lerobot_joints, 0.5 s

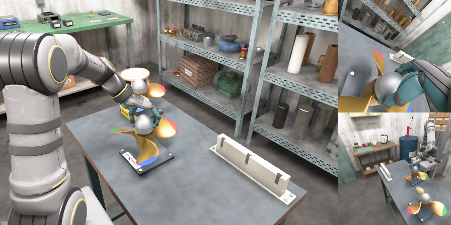R joints -49 10 0 111 -43 62 105, 393 226 137, 0 -1 -100, 82 -57 0, 51, tips 15 7 105, 18 71 105, 4 71 105. Torso joints 544. Base. Camera 64 -340 589, 51 67 -53, 79 -61 -1
{"j1.pos": -49.1, "j2.pos": 10.3, "j3.pos": -0.1, "j4.pos": 110.6, "j5.pos": -42.6, "j6.pos": 62.5, "j7.pos": 104.9, "grip.pos": 63, "thumb_x.pos": 14.5, "thumb_y.pos": 7.4, "thumb_z.pos": 105.1, "index_x.pos": 17.7, "index_y.pos": 71.3, "index_z.pos": 105.3, "middle_x.pos": 3.9, "middle_y.pos": 71.0, "middle_z.pos": 104.8, "t1.pos": 543.5, "forward.pos": 0.0, "left.pos": 0.0, "turn_left.pos": 0.0}

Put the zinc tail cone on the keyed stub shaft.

{"j1.pos": -47.7, "j2.pos": 34.1, "j3.pos": -5.4, "j4.pos": 76.4, "j5.pos": -18.0, "j6.pos": 101.1, "j7.pos": 144.2, "grip.pos": 45, "thumb_x.pos": 12.6, "thumb_y.pos": 27.4, "thumb_z.pos": 102.1, "index_x.pos": 16.4, "index_y.pos": 54.7, "index_z.pos": 103.4, "middle_x.pos": 4.7, "middle_y.pos": 61.9, "middle_z.pos": 103.0, "t1.pos": 543.8, "forward.pos": 0.0, "left.pos": 0.1, "turn_left.pos": 0.0}
